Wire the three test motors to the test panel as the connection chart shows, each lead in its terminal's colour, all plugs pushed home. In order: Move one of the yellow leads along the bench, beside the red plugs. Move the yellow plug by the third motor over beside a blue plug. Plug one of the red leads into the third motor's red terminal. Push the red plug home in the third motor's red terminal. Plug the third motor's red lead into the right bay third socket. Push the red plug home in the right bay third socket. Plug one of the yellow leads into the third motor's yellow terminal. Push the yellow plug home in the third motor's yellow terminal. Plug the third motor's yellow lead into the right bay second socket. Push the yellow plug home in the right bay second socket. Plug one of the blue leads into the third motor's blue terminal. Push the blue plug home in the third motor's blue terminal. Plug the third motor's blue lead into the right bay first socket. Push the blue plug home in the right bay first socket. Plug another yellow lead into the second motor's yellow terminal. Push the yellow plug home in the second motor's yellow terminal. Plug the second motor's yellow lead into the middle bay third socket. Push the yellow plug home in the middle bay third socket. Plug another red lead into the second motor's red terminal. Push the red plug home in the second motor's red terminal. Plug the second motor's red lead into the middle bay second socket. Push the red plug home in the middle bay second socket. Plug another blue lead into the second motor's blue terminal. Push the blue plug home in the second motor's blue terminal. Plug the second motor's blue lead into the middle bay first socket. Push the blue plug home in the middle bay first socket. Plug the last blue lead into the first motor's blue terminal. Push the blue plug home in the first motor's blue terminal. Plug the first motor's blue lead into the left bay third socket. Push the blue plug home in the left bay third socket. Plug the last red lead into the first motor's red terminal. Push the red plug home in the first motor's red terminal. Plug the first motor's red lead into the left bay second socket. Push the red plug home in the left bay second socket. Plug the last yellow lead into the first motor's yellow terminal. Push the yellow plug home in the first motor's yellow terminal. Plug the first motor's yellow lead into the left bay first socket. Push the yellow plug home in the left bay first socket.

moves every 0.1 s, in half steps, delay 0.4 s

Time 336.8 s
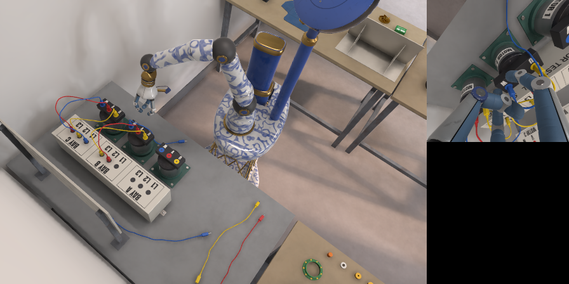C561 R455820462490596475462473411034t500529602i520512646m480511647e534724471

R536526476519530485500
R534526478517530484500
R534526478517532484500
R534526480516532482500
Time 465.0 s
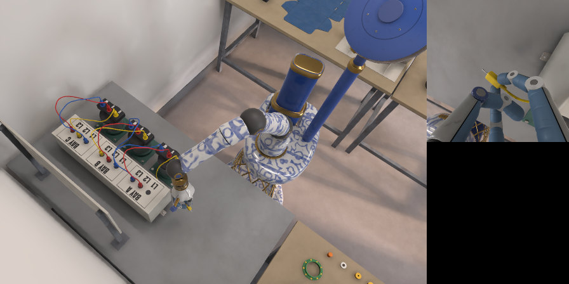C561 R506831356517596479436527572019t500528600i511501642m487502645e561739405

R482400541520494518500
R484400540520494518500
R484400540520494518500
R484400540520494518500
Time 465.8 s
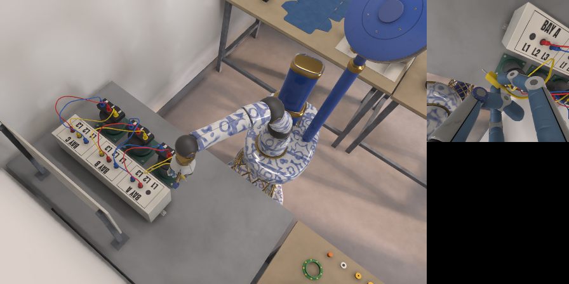C561 R499789374491599506428489568019t500527600i512501642m487503645e575729411

R464456531525494529500
R459494517525492529500
R452530507525492529500
R450564495523494530500
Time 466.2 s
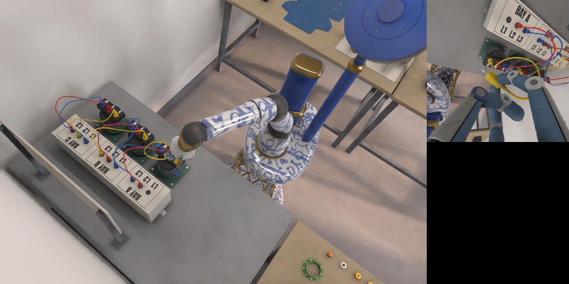C561 R494768383476595519427469561019t500528600i512501642m487503645e577727412

R449588485521494530500
R452598476521492528500
R456600467518492527500
R462600459515492523500
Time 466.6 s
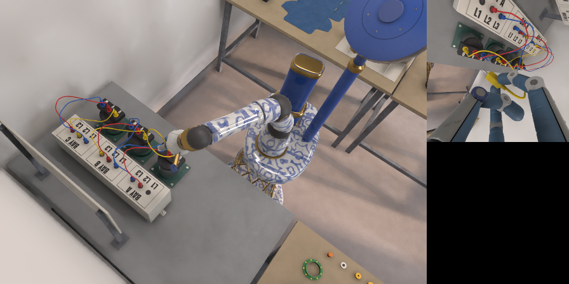C561 R485766388456584533433445551019t500527600i511501642m487503645e580727411

R467598454513490522500
R472596449511490520500
R475596444510490518500
R476594448510490516500e486564436
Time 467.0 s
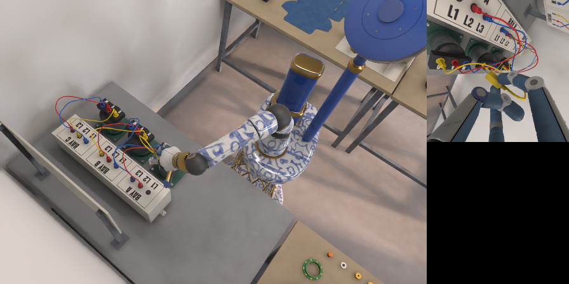C561 R473787383438566543446425538019t500528600i511501642m487503645e579733399

R480588457510492516500e489564441
R488576474507494515500
R497560486505496511500
R501534496503498505500
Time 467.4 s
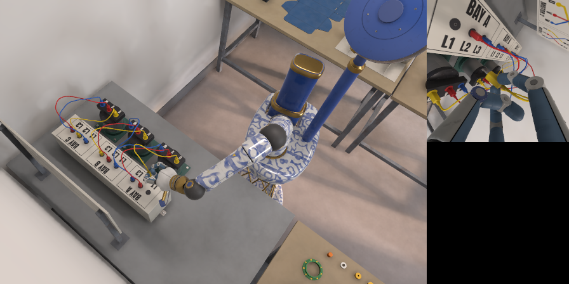C561 R468803374429555544454416529019t500528600i511501642m487503645e577742388

hold
hold
hold
hold
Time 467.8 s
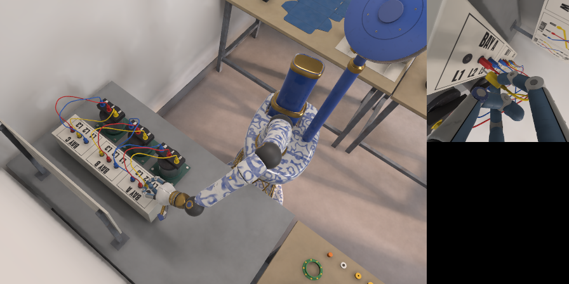C561 R465819368422545544461410522019t500527600i512501642m487503645e575753377

hold
hold
hold
hold
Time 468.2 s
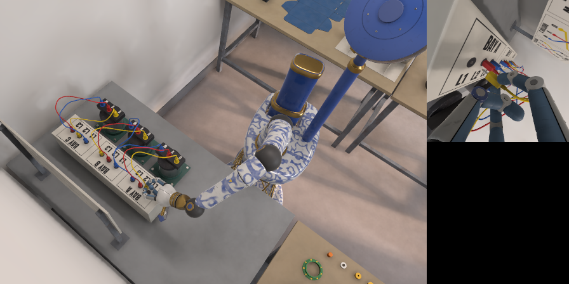C561 R465820368422544544462410522019t500528600i511501642m487503645e575755377

hold
R502512500502500502500
R505524497
R505526497
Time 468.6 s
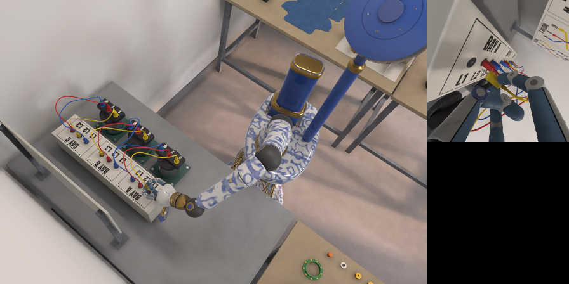C561 R465820368422544544462410522019t500527600i511501642m487503645e575755377

R502520500
R500516502
R500516500
R500516500
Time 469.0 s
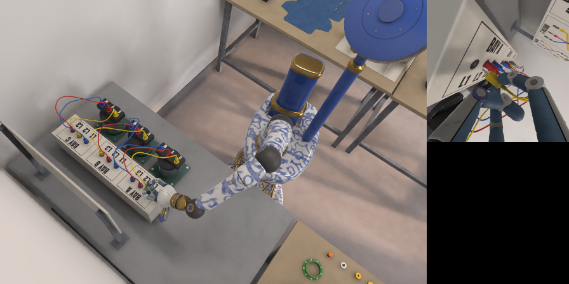C561 R465823368421543545462410521019t500528600i511501642m487503645e576756375

R500518500
R498512500
R498504500
hold
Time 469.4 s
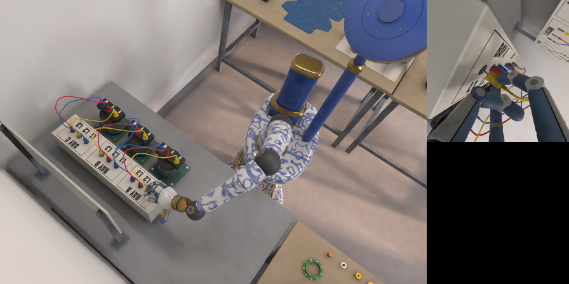C561 R465827367421543545463410520019t500528600i512502642m487503645e575758374

hold
Ri507504499m493504499
R498502500
Ri507504499m493504499
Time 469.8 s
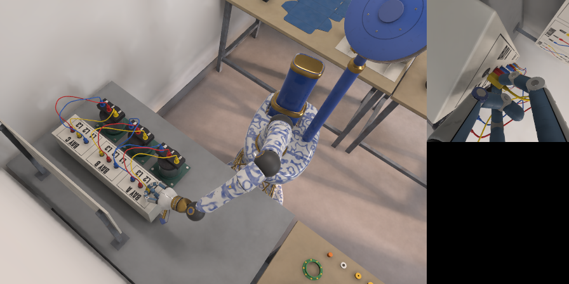C561 R465828367421543545463410521020t500527600i512504642m487505645e575759373

R500498500t500501501i507505499m492505500
Rt500501502i506505503m497503502
Ri502503504m500502502
Ri497500503
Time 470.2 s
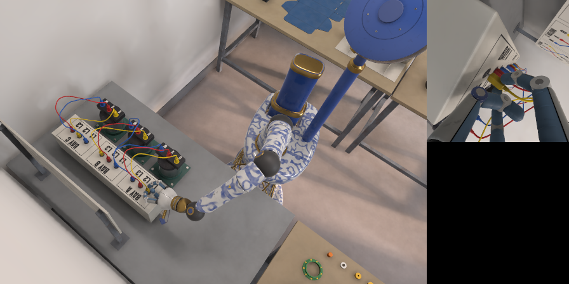C561 R465829367421543545462410521027t500528600i516506641m482508644e575760373

Ri497500503
Ri499500503m502500501
hold
hold
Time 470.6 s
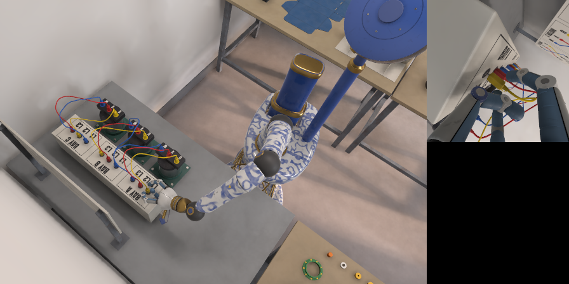C561 R465828367422543545462410521035t500529602i521511644m479512646e575759373

hold
R500498502499496494500
R500494502495492487500
R501490504493490485500
R501492504490490484500
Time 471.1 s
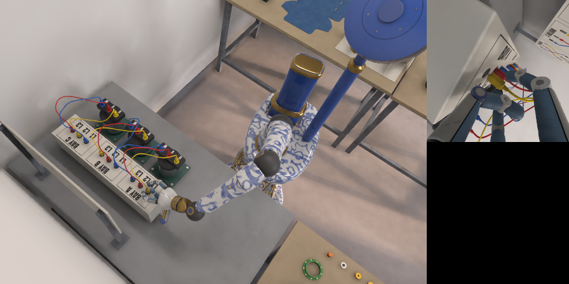C561 R465828367421543545462410521033t500528602i520511647m480512647e575759373

R500492502490490484500
R500492502492488483500
R500490502492488483500
R501492504492490483500
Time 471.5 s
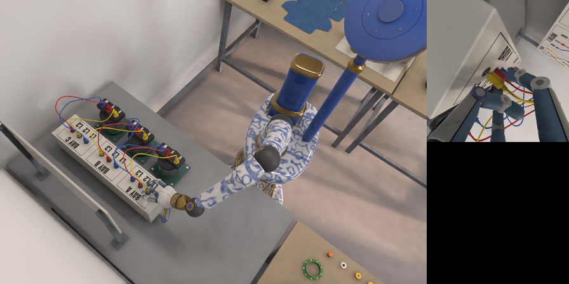C561 R465828368423549540455413521033t500529602i520511647m480512647e574755377

R501494504492492483500
R500494502495492487500
R498494502496494493500
R500498500499498496500
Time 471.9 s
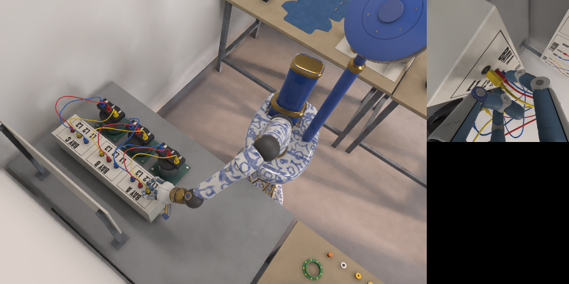C561 R466826368426560530444420522033t500528602i520511647m480512647e572747384

R500500500
hold
Ri492496500m508495500
Ri485492493m515491493
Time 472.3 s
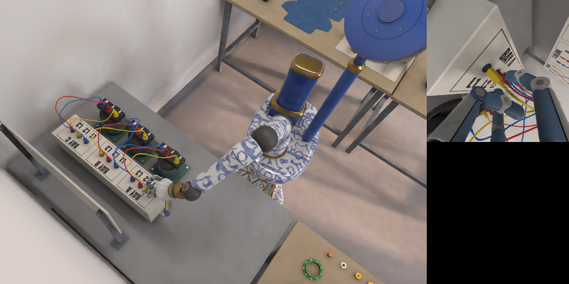C561 R466825368430568524436426522033t500529602i520511647m480512647e570743390

Ri485492492m515491492
Ri485492491m514491491
Ri486493490m514492490
Rm514494490
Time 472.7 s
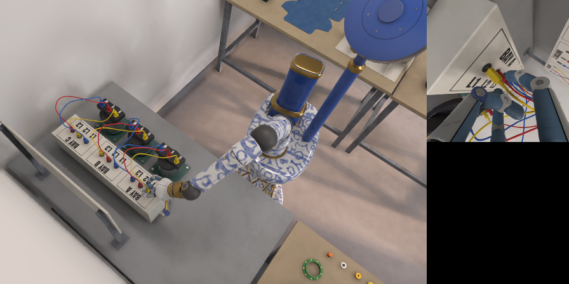C561 R466825368431568524435427522029t500529602i517510647m484510647e570743390

hold
Rt500500499
Rt500499498m514496492
hold
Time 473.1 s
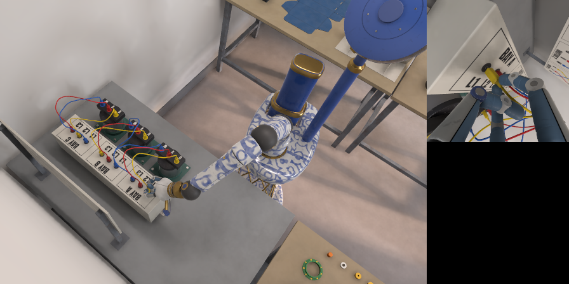C561 R466825368431568524436427522017t500529602i510504643m490503643e570743390

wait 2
R498508500
R494516501
R496526501
R502532500
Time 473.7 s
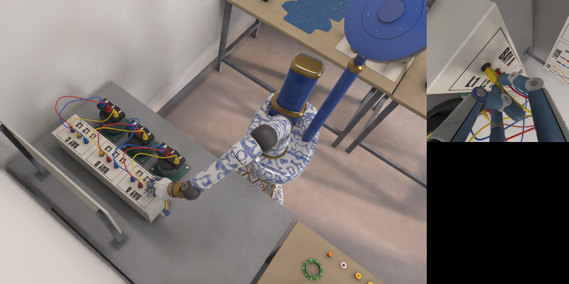C561 R466825368431568524436427522016t500528600i510503642m491503642e570743390

R502532500t500501502
R498530502t500500499
R500530500
R499528496
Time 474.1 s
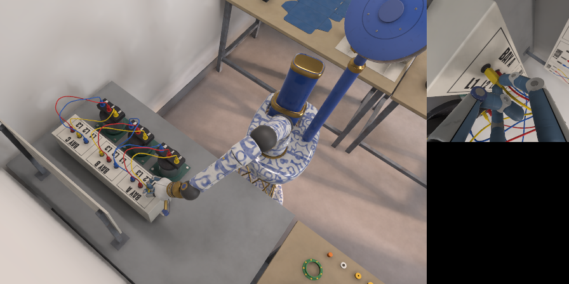C561 R465826368430568524436426522017t500527600i511506643m491505642e569744390

R497516497
R492500502t500500501
R493492506
R495488505
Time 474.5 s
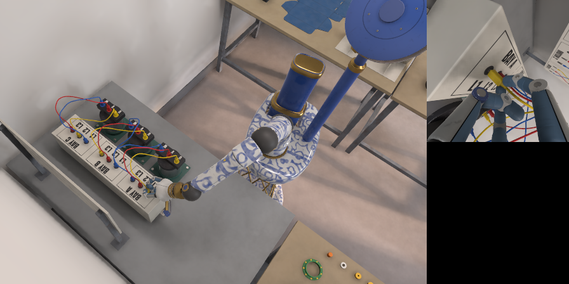C561 R466827368430567524437426522023t500528600i511512643m491511643e570745388

R498490502
Rt500501502
Ri486497492
Rt500500499i486498492
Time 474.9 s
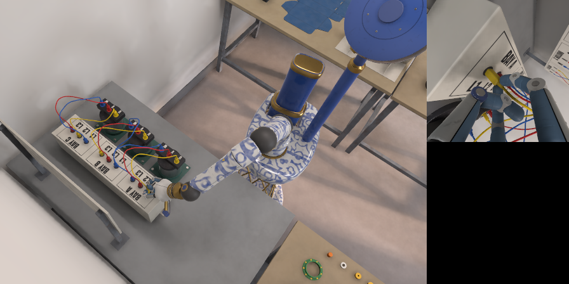C561 R465827368431568524436427522016t500528600i511504642m491503642e569744390

Ri504503500m494504501
Ri507504499m493504499
hold
Ri507504499m493504499
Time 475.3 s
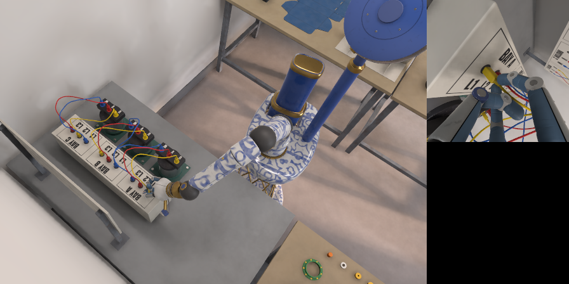C561 R464826368431568524435427522015t500528602i510501641m492501642e569744390

Rt500500501i508507504m491507504
Ri504506505m494506505
Rt500500502i500503504m498504504
Rt500501502i499502503m500502503
hold
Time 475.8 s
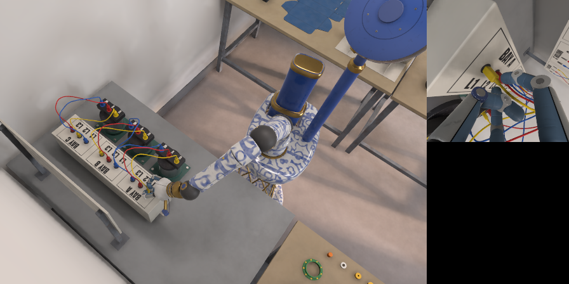C561 R465826368431568524435427522024t500528600i517505640m486505641e569744390

Rm500500501
hold
hold
R517486494
R534470488500500498500
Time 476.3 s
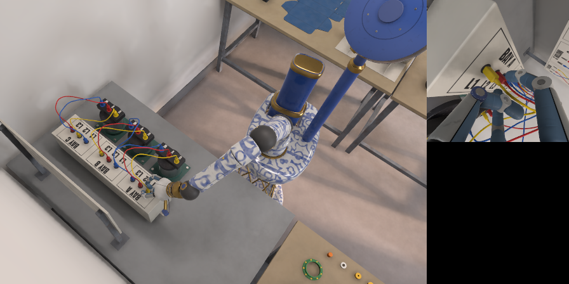C561 R465826368431568524435427522034t500529602i520512646m480512647e569744390

R546452486497500495500
R547440483495500489500
R549432479494500483500
R547430473494500481500
R544434468496502480500
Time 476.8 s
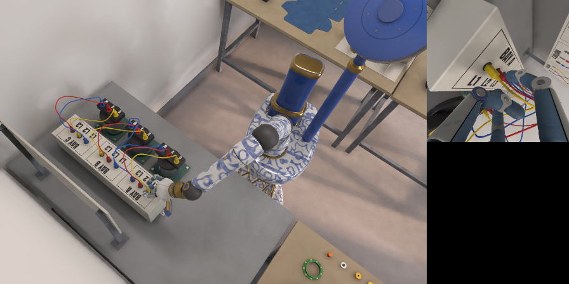C561 R469822367431569524435427522034t500529602i520512646m480511647e573740392

R539440465496502480500
R531450466494500483500
R525462476495500487500
R513478487
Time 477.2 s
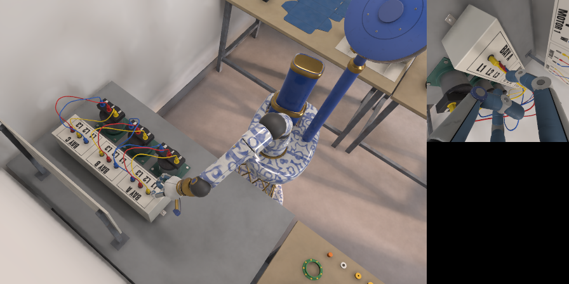C561 R479810362438576520428435524034t500529602i520512646m480511647e576734398

hold
hold
R500500500
hold
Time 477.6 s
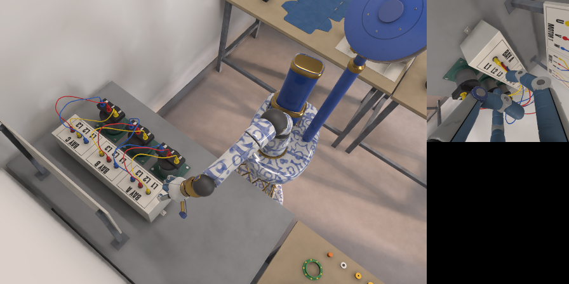C561 R487799355448584517421445527034t500529602i520512646m480511647e577733401

hold
hold
hold
hold
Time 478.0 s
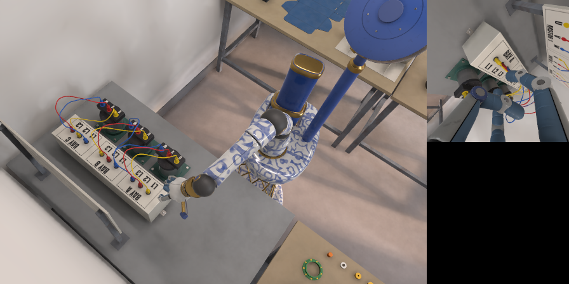C561 R487798355448584518421445527034t500529602i520512646m480511647e577733400

hold
hold
hold
hold
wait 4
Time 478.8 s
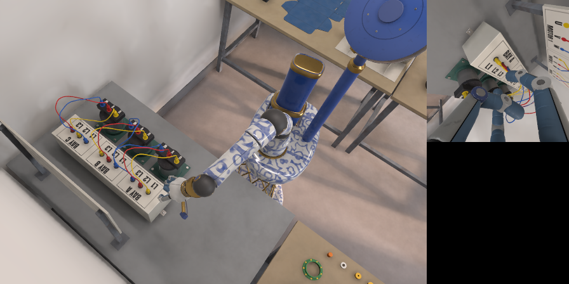C561 R487798355448584518421445527034t500529602i520512646m480511647e577733400

hold
hold
hold
hold
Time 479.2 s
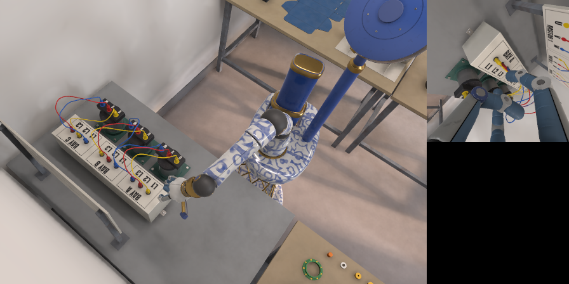C561 R487798355448584518421445527034t500529602i520512646m480511647e577733400

done
